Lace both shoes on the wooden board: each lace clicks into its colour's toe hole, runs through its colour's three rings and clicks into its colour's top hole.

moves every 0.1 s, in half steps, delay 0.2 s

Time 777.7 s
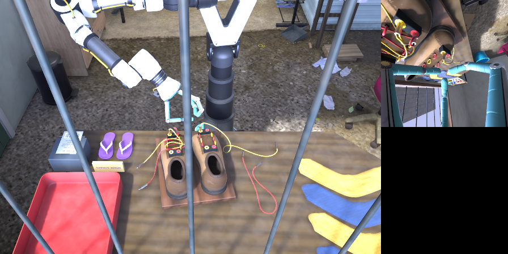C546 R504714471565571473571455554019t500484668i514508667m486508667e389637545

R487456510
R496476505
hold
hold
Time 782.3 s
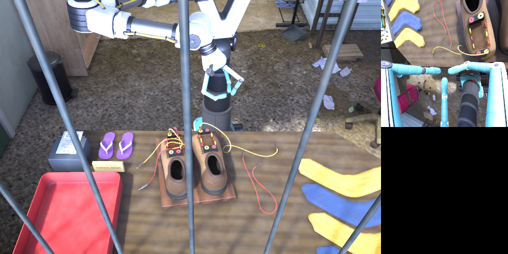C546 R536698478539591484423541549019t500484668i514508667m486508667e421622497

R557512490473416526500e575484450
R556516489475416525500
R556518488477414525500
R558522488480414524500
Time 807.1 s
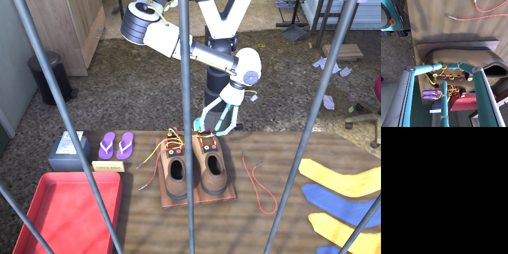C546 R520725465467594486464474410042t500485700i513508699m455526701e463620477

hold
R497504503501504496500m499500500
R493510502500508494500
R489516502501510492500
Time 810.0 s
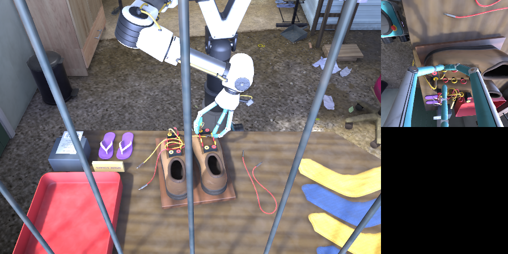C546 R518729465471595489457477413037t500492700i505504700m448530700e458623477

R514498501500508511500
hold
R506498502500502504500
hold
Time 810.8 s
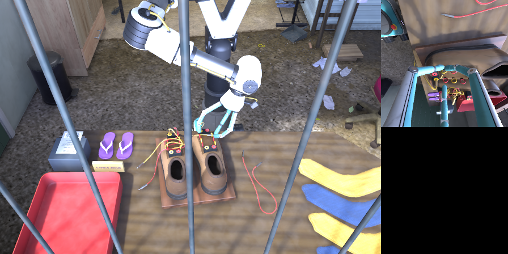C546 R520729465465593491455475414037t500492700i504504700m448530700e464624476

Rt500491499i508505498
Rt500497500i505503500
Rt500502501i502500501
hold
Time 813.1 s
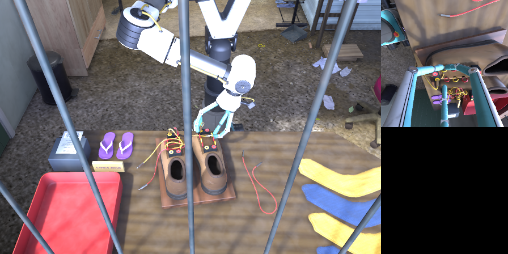C546 R518729465470595493447477418039t500491700i507504700m448530700e459624477

Rt500503500i495495498
Rt500503499
Rt500504498i496495497
hold
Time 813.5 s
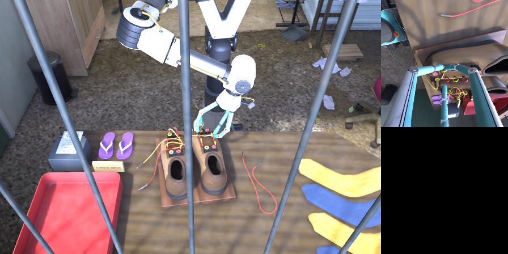C546 R518729465470595493447477418038t500491700i505503700m448530700e459624477

hold
hold
R508496501
R513494501
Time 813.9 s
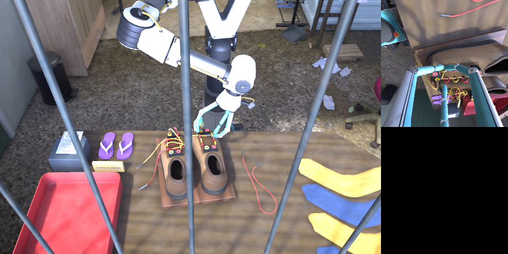C546 R518729465470595493447477418037t500491699i505503699m448530700e459624477

hold
hold
hold
hold
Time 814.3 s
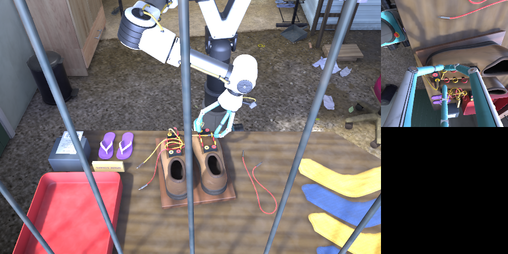C546 R520728465470595493447477418037t500491699i505503699m448530700e460624477

hold
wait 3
Rt500489500i510506500
Rt500491499i508505498
Rt500491499i508505498
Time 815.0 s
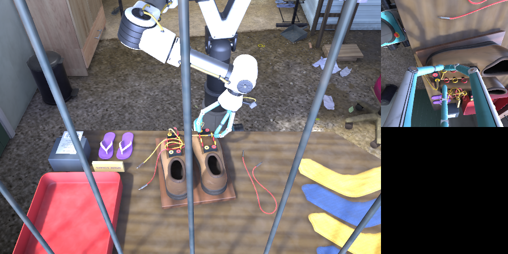C546 R520728465470595493447477418038t500491699i505503699m448530700e460624477

Rt500499500i504502500
Rt500502501i501500502
Rt500503501
hold
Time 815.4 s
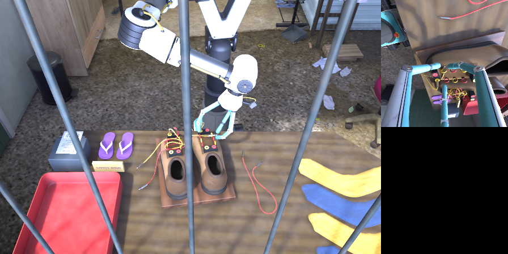C546 R520728465470595493447477418051t500481699i514509698m448530700e460624477

Rt500501500
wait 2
R497500503500504500500
R492502503500506500500
R490502503500508500500
R490502503500508500500
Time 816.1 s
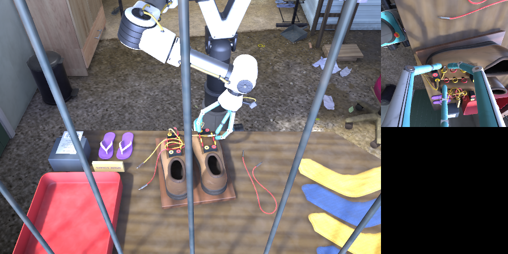C546 R519728465470595493446478419048t500484699i514508699m448530700e459624477

R492502503
R497500503499504502500
hold
Ri499500501
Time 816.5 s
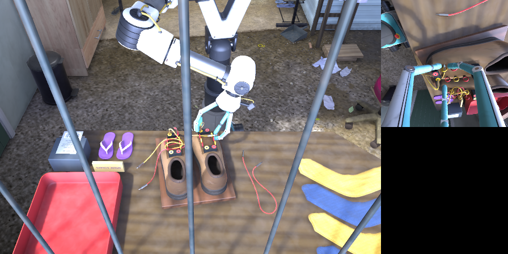C546 R518729465470595495443478421048t500484699i514508699m448530700e458625477

Ri498501501
hold
Rt500507500i490496500
Ri488496499
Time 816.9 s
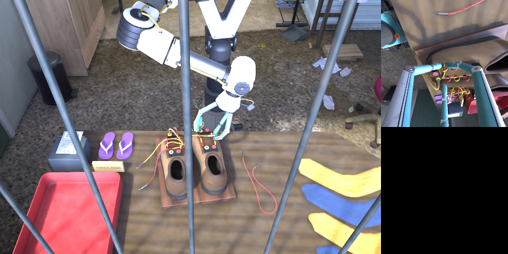C546 R518729465470595495442477422048t500484699i514507700m448530700e459625477

Ri487496499
Rt500503500i486495497
Rt500505500i486494495
Rt500506499i489495494
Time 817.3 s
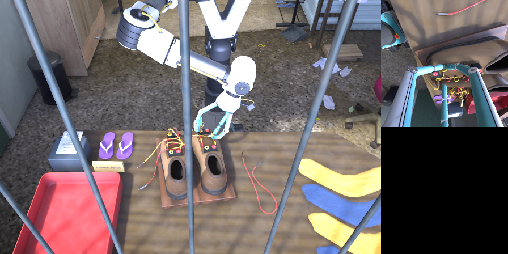C546 R518729465470595494442477422040t500490700i508505702m448530700e459625477

Rt500507498i493497496
Rt500508496i496498496
R499498504500500500500t500508495i496497496
Rt500507495i496496496
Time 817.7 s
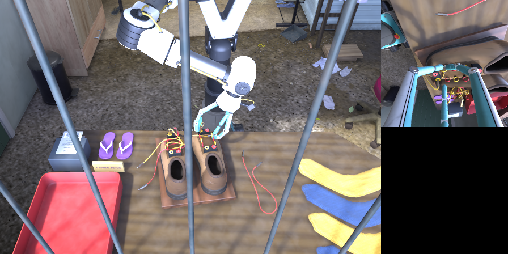C546 R518729465470595494442477421039t500492700i508506700m448530700e459625477

Rt500505497i495494496
Rt500504499i494492496
hold
hold
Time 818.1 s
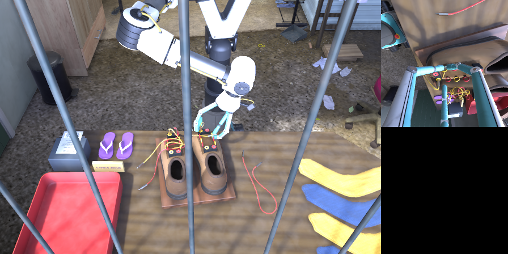C546 R518729465470595495442477421039t500492698i509505698m448530700e458625477

hold
R506496502500500504500
R512494502501500509500
R521496502501498520500
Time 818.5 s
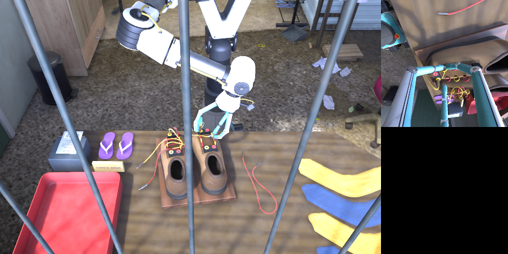C546 R518729465469595495443477421040t500492698i509504698m448530700e459625477

R527498502502496533500
R532500502503496542500
R532500502502496546500
R530500501502496544500t500496503i500506504
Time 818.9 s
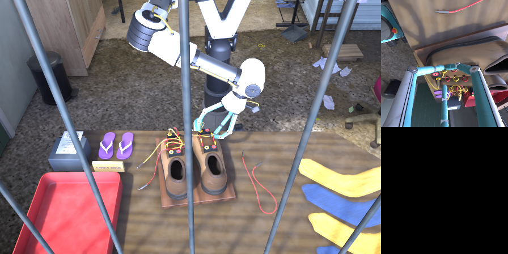C546 R520729465455589495448470420036t500494698i507500697m448530700e473626474

R523502502503496537500t500496503i501505504
R516502502501498524500t500497501i502503502
hold
hold
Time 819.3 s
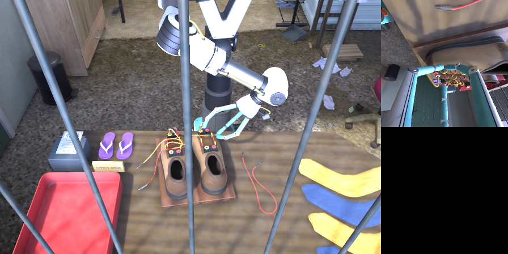C546 R523729465437577495457460419039t500491700i507505700m448530700e491629474

R499498502499500502500
hold
hold
Rt500493500i506503500
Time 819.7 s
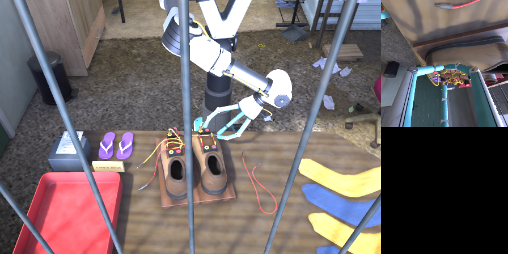C546 R523729465435576495458459419039t500491699i508505699m448530700e492630474

hold
hold
Rt500499500
hold
hold
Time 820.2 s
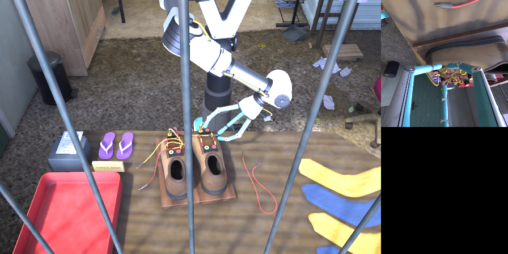C546 R523729465435576495458459419048t500484699i513508700m448530700e493630474

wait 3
R492496503499500487500
R483496504498502471500
R473494504497502458500
R467496507497504452500e359472510
R468496505497504452500e358480518
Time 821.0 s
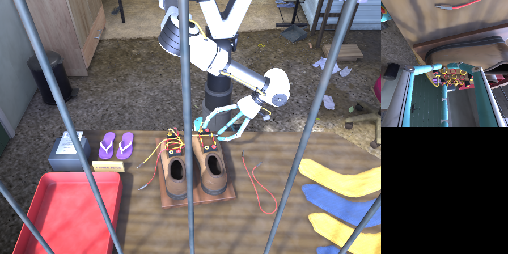C546 R522729465442581495454463419048t500484699i513508700m448530700e482627474

R472496506498504456500
R483496504497502469500
R494496504
hold
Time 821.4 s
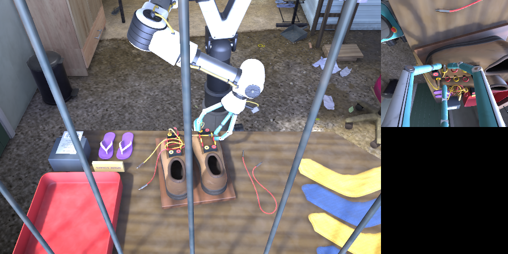C546 R518730465466594495444475421048t500484699i513508700m448530700e460624477

hold
hold
R501498503
Rt500507500i494497500
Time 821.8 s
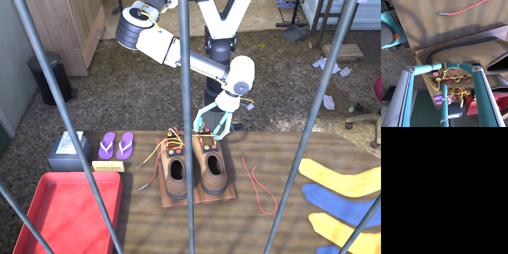C546 R518730465470595494443477421048t500484699i514507700m448530700e459624477

hold
hold
Ri496498499
Rt500502500i494497499
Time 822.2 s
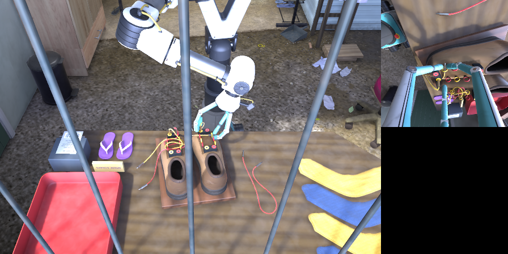C546 R518730465470595494443477421042t500490699i510506700m448530700e458624477

Rt500503500i491496498
Rt500504500i490495497
Ri489495496
Rt500504499i488494495
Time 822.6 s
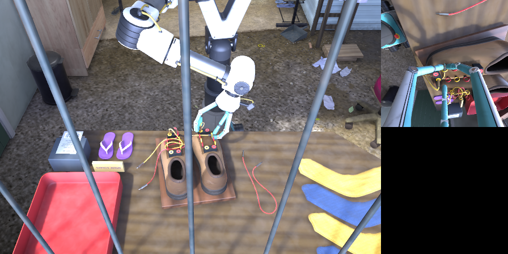C546 R518730465470595494443477421040t500491700i509505700m448530700e458624477

Rt500505498i488493494
hold
hold
hold
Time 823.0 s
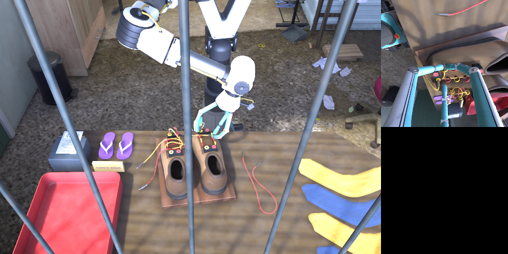C546 R518730465470595494443477421039t500491700i508505700m448530700e458624477

R503496503
R509496504499498502500
R516494504499492502500
R520492504497486501500
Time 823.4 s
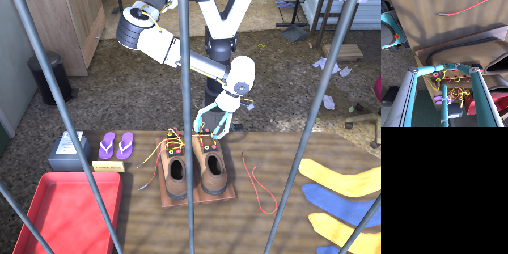C546 R518729465470595494443477421039t500491700i508505699m448530700e459624477

R520492504498484499500
R519492505498484499500
hold
R509496504500494500500
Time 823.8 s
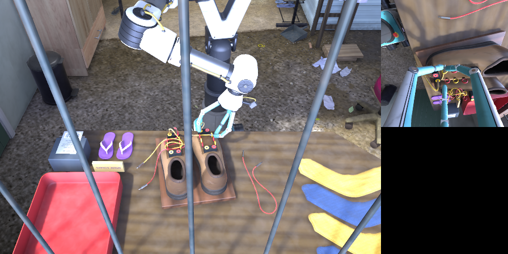C546 R521729465470595491449476417038t500491700i504506698m448530700e461624477

hold
hold
hold
R503498497
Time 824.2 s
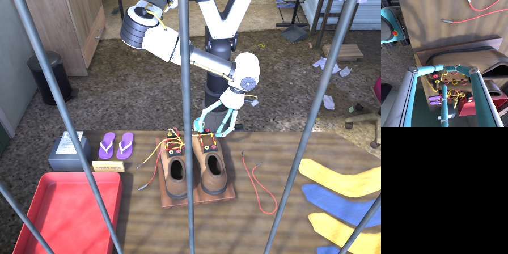C546 R522728465471595490452477415038t500491700i502506698m448530700e462623477

R505498491
R507500488
R507500488
R505500491
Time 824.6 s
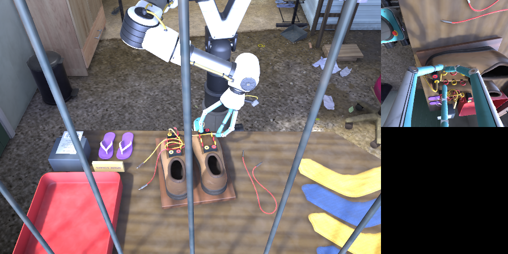C546 R522728464471595490452477415038t500490700i501506697m448530700e462624476

hold
hold
hold
R506492500
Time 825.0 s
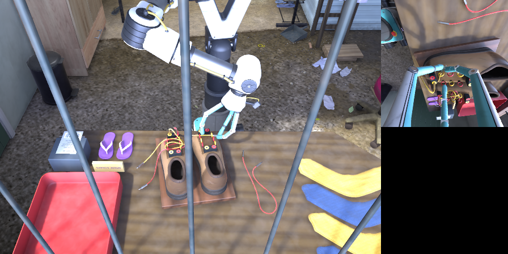C546 R523729463471595490452477415038t500490700i501506697m448530700e463624476

R511488500
R513482499
R516482498
R520482497500498500500
R526482499501496498500
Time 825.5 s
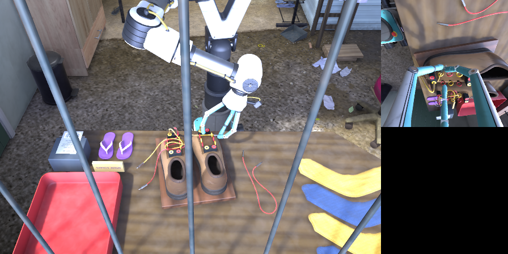C546 R524727462471595490452477415038t500490700i501506697m448530700e464623476

R535480509507490494500
R541478520513486488500
R549474530517482485500
R553468529515484484500
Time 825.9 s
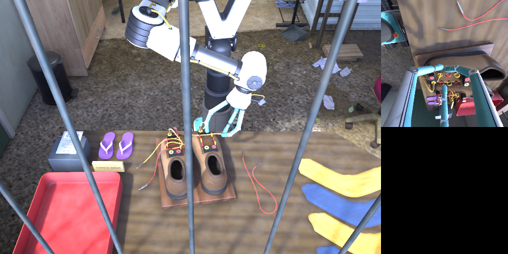C546 R529724462473596491455479413038t500490700i501506697m448530700e466623476

R563460526511488487500
R573452522506492490500
R581446518505498493500
R584442515e560476495
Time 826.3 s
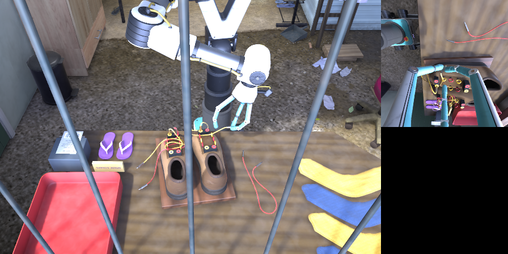C546 R538719467482598497461490408038t500490700i501506697m448530700e468622476

R587438512501502498500e570472497
R587438512499504497500e571470500
R587438512
R587436512500504496500
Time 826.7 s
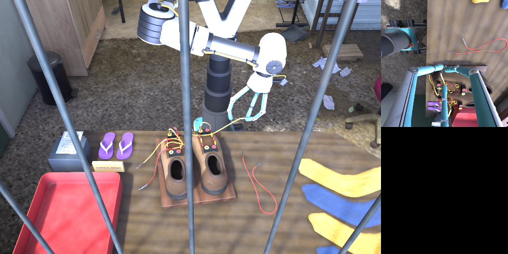C546 R552710470484599499461492408038t500490700i501506697m448530700e479618475

R587438512
R587438512
R587438514499502497500
R587438514499504497500
